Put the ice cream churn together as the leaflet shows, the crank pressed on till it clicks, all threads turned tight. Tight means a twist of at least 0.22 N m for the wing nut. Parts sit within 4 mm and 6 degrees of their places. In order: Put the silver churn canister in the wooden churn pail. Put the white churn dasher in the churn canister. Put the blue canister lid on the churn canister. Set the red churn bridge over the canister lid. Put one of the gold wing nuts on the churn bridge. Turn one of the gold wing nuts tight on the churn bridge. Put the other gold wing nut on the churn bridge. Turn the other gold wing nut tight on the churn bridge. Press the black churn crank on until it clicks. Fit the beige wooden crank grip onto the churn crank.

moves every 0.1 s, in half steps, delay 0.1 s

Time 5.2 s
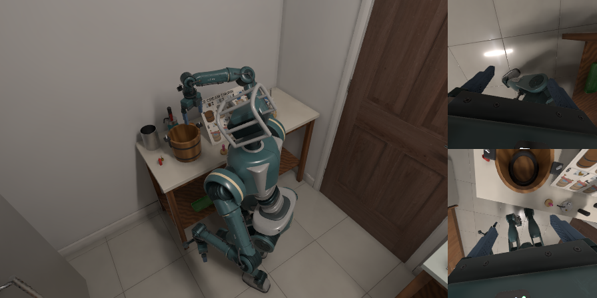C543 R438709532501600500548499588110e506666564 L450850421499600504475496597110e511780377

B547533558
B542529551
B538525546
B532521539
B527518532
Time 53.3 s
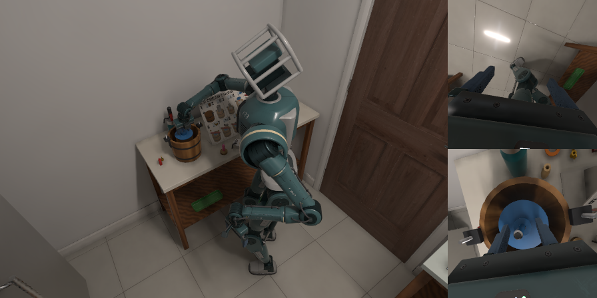C543 R425750562480594528582500557054e487693602 L501800417498600503437496578110e574730402

R500478500
hold
R500500500
hold
R500496500
R500480500
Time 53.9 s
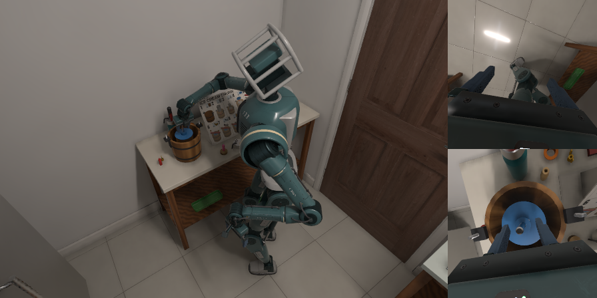C543 R425747562480594528582500557054e487691602 L501800417498600503437496578110e574730402

R500458500
R500436500
R500422500
R502434499
R500454500
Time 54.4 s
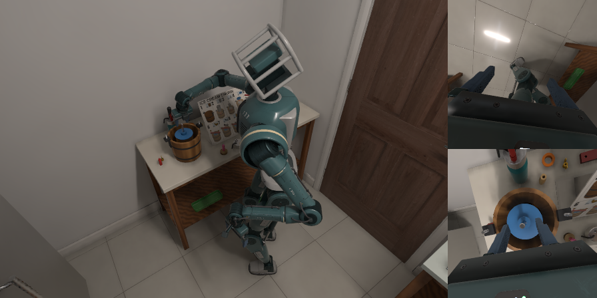C543 R425732562480594528582501557054e486685603 L501800417498600503437496578110e574730402

R500478500
hold
R500500500
hold
B499499501
B496495508
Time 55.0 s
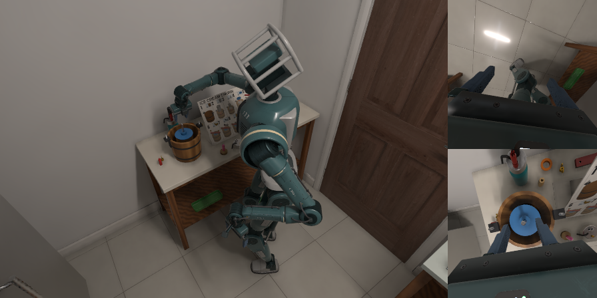C543 R425728562480594528582500557054e486684603 L501800417498600503437496578110e574730402

B489489521
B482481535
B476474547
B473469555
B472467558
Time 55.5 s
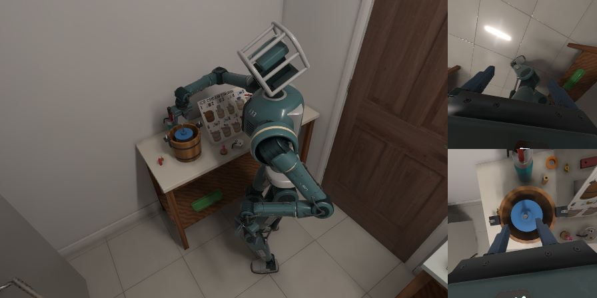C543 R427728556477594526575500567054e481684604 L519800421497600503428496570110e597730418

B472468556
B475472550
B480478540
B487486527
B494494513
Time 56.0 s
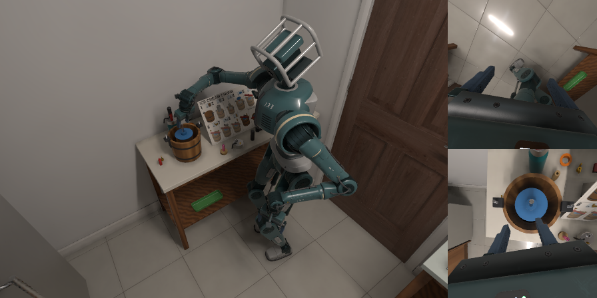C543 R430728548472594521561500579054e475684605 L546800432497600502417496555110e621729441

hold
hold
hold
hold
hold
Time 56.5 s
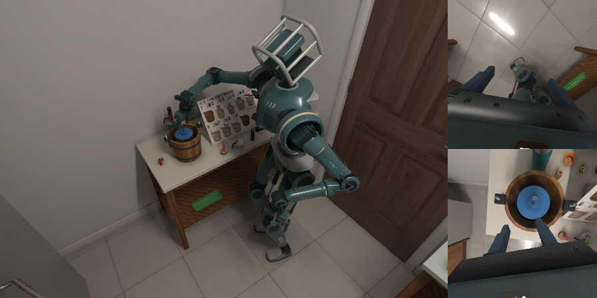C543 R430728547472594520560500580054e475684604 L547800432497600502416496554110e622730442

hold
R504482509499504498506
R512468525499508498500
R526472558497514497500
R538486588496520495500
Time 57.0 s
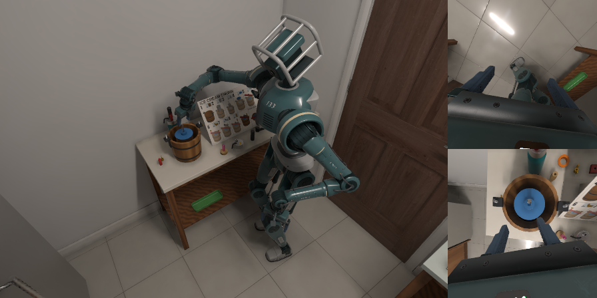C543 R433723553475594521565500576060e478682610 L547800432497600502416496554110e622730442

R545494607493522494500
R546500611493522494500
R546500611496522495500
R548500608496522495500
R546500611493524494500
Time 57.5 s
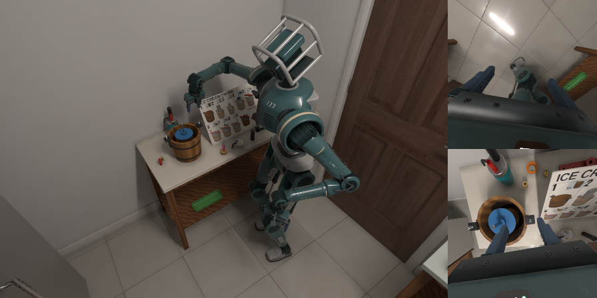C543 R446722583484597520579501561060e500679632 L547800432497600502416496554110e622730442

R546500611493524494500
R546500609494522496500
R546500609494522496500
R549502612494522496500
R546502611494522496500
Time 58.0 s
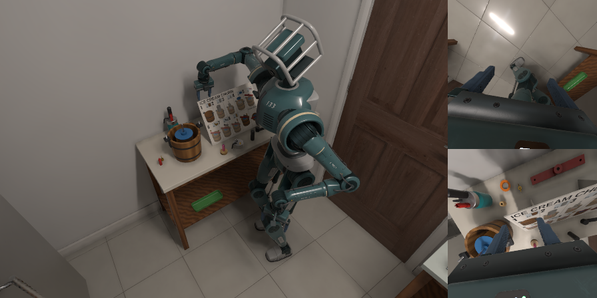C543 R459723614492598517591500542060e528671644 L548800432497600502416496554110e622730442

R546500609494522496500e585484510
R546500609495524498500
R546500609493522498500
R546502609492522497500
R542508606493524498500
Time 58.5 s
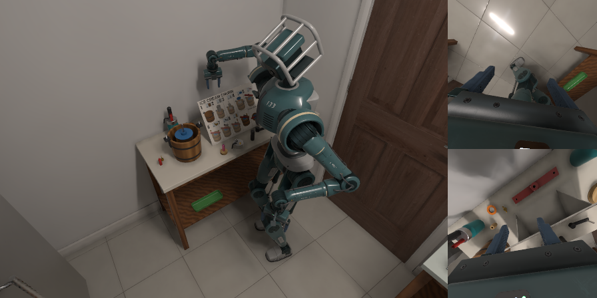C543 R472723644497599511598500521060e549666644 L548800432497600502416496554110e622730442

R544522603493524498500
R536554585493522498500e516502498
R525586561494522500500e503514501
R510606532496520500500
R502618512496516500500
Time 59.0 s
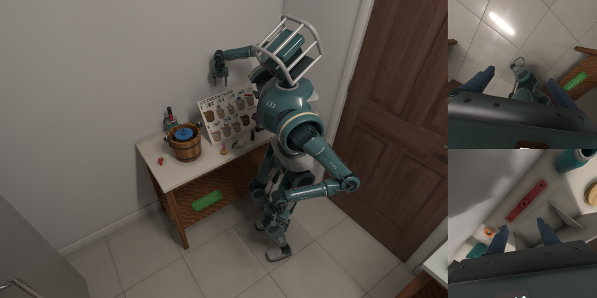C543 R481740664500600505600500500060e552667644 L548800432497600502416496554110e622730442

R500622500496514500500
R499620498498514501500
R499618496498514501500
R497606497496512501500
R499582498496508501500
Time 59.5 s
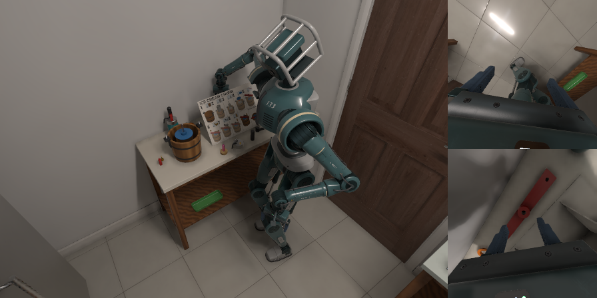C543 R481773664500600501599500487060e537672645 L547800432497600502416496554110e622730442

R500552500498506501500
R500526500
hold
hold
hold
hold
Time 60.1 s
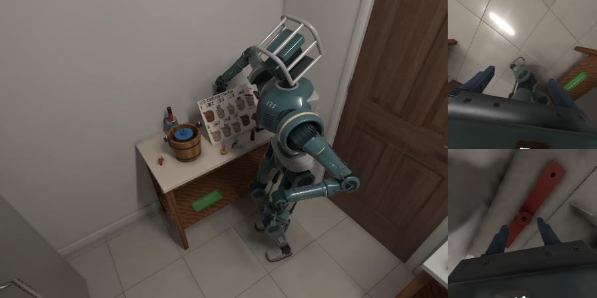C543 R481780664500600500599500484060e532674644 L547800432497600502416496554110e622730442

hold
R499500498
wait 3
R504518499
R507538497
R504544499
R500542500
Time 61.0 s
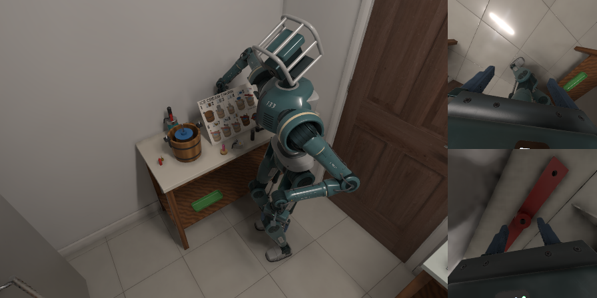C543 R482787663500600500599500484060e527675643 L547800432497600502416496554110e622730442

R501532502
R500524500
R500514500
hold
hold
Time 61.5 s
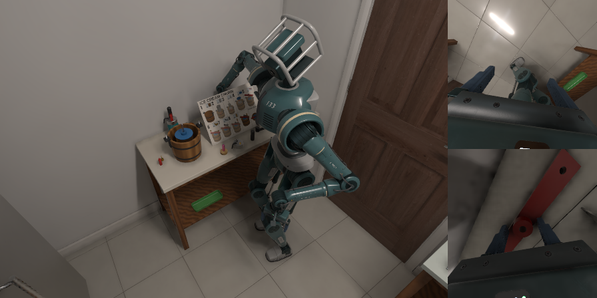C543 R482792663500600500599500484060e523678642 L547800432497600502416496554110e622730442

R502498499501498502460
R502498499501498502460
R500500500500500500460
R498500501500502500460
R500500500500500500463
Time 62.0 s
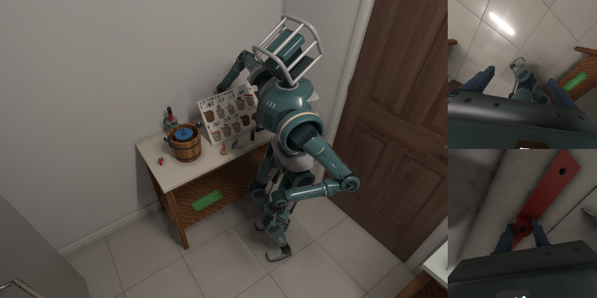C543 R482792663500600500599500484037e523678642 L547800432497600502416496554110e622730442

hold
R500500500500500500500
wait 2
R500476500
R500448500
R500416500
R502390499
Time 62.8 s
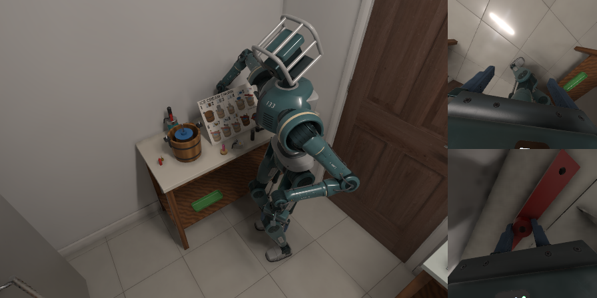C543 R482785663500600500599500485037e532673644 L547800432497600502416496554110e622730442

R500376500
R500374500
R502378499
R502376499e550482496
R499376498e539488496
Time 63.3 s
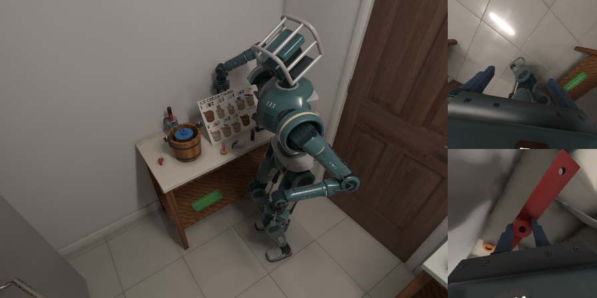C543 R482751663500600501599500485037e549665644 L547800432497600502416496554110e622730442

R498378494e528488496
R487384477
R473396452
R458432424
R446464403
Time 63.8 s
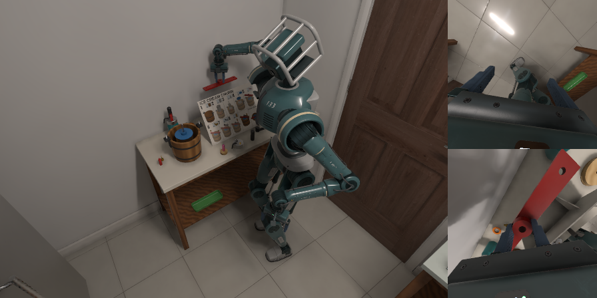C543 R478721656500600501599500484037e551662644 L548800432497600502416496554110e622730442

R441486394498502501500
R440494392e433526504
R442498392
R439498390
R439498390
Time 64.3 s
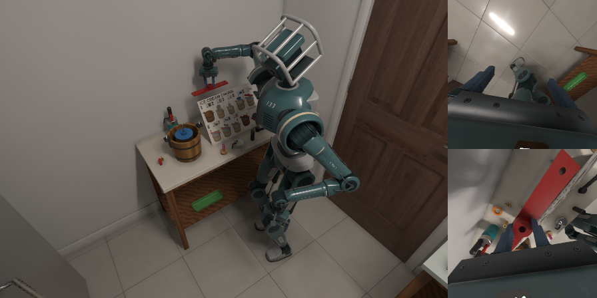C543 R461718627500600500599500483037e532669644 L547800432497600502416496554110e622730442

R442496392
R442496393
R440496392
R439498390
R441498390500500500500e400524440
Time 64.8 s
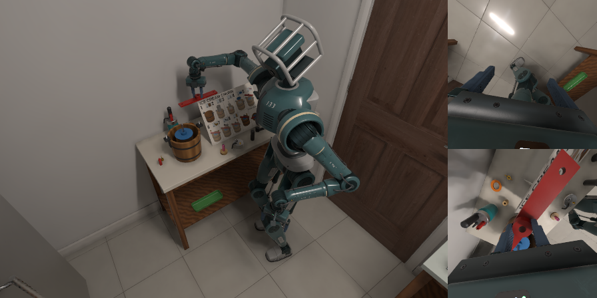C543 R445718597500600500599500483037e504679635 L547800432497600502416496554110e622730442

R441498390
R442498393
R444502397498500501500
R450508408
R468522439
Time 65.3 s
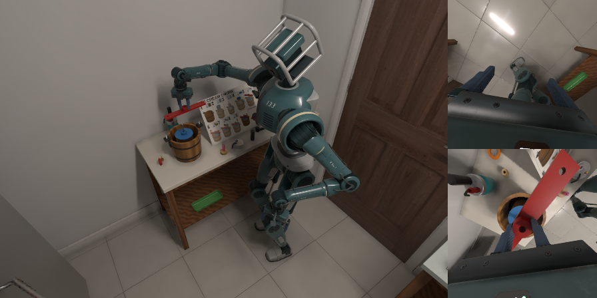C543 R428719568500600500599500483037e481683614 L547800432497600502416496554110e622729442

R487532477
R497522499
R501506502500500500500
hold
hold
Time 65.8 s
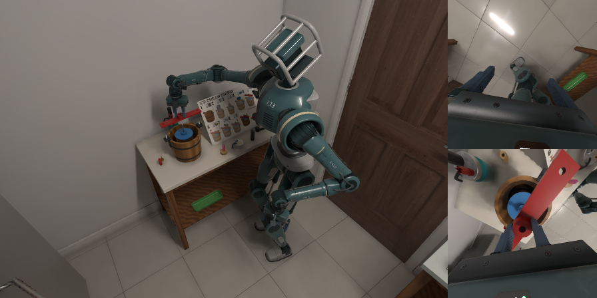C543 R425725563500600500599500483037e480685612 L547800432497600502416496554110e622729442

hold
hold
R501496502
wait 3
R503516497
R505534496501498502500
